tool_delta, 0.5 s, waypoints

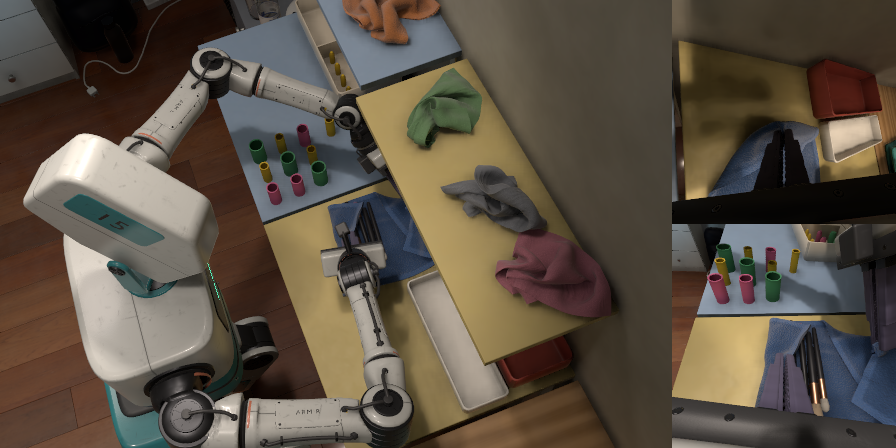R -95 1464 738, -10 71 70, 99 0 14, 4. L 47 1444 812, 48 75 -45, 28 -62 -73, 4. Base. Camera 1515, -8 88 47, 100 9 0

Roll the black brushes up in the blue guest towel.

R512503489506504494501 L481524464512506504496 B500500500
